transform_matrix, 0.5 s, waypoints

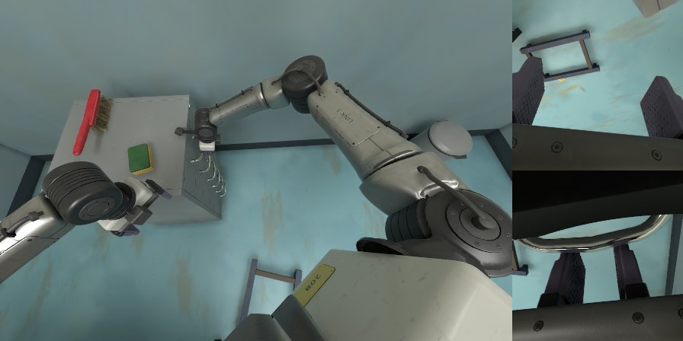R 595 -132 675, 11 15 -98, 80 -61 0, 30. L 428 108 897, 0 -1 -100, 20 -98 1, 94. Base. Camera 200 -39 1345, 27 -24 -93, -67 -74 0
right matrix: 0.594 0.796 0.113 0.595 0.782 -0.605 0.148 -0.132 0.186 0.000 -0.982 0.675; gripper: 0.030
left matrix: 0.980 0.199 0.002 0.428 0.199 -0.980 -0.007 0.108 0.000 0.007 -1.000 0.897; gripper: 0.094
base: 0.000 0.000 0.000

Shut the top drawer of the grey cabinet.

right matrix: 0.601 0.791 0.117 0.595 0.777 -0.612 0.148 -0.132 0.189 0.002 -0.982 0.675
left matrix: 0.980 0.201 0.004 0.430 0.201 -0.980 -0.007 0.110 0.002 0.007 -1.000 0.898
base: 0.000 0.000 0.001
